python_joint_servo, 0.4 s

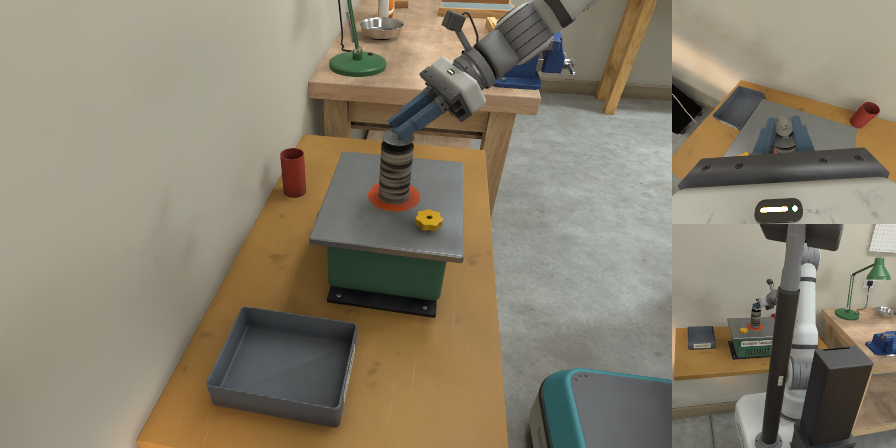R joints 10 24 113 104 29 53, 698 -2 283, 75 35 -56, 42 -91 0, 23. Torso joints 492. Camera 680 694 632, 14 -77 -62, -99 -17 -1
arm.servo_j([0.169, 0.416, 1.973, 1.817, 0.510, 0.926])
arm.gripper.move(0.023)
torso.move(0.492)

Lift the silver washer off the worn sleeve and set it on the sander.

arm.servo_j([0.238, 0.320, 2.021, 1.674, 0.549, 1.035])
arm.gripper.move(0.014)
